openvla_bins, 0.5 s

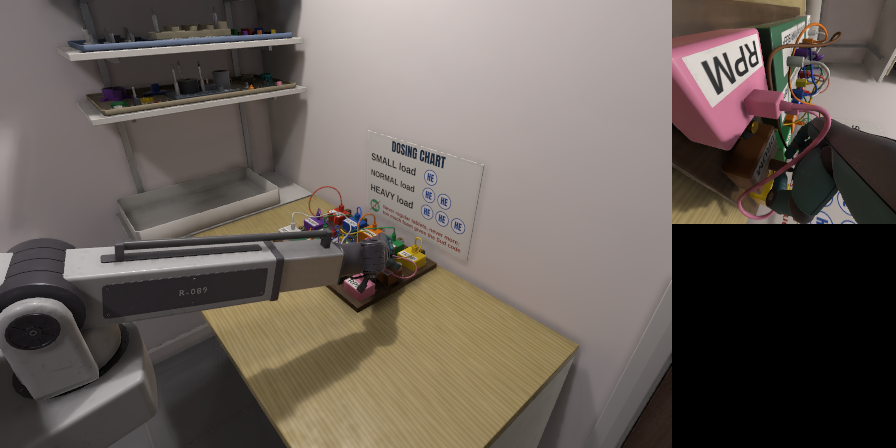R 163 104 1076, 71 33 62, -46 -45 76, 7, tips 18 29 104, 18 66 105, 7 36 87, -9 32 79, -18 33 70. Base. Camera 693, -3 -87 -49

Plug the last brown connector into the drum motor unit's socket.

131 130 131 128 128 128 21 128 128 128 128 128 128 128 128 128 128 128 128 128 128 128 128 128 128
